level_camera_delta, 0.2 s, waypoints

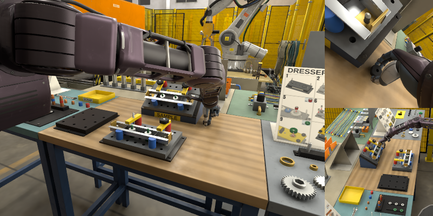R 205 350 795, 0 100 0, 42 0 91, 28, tips 12 18 104, 20 59 105, 5 59 105, -8 34 52, -18 33 48. Base. Camera 366, 1 34 94, 100 -2 0

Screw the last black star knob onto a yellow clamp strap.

R492445497500499500485t502521494i498488497m500490497r500500498l500501498 B500500500
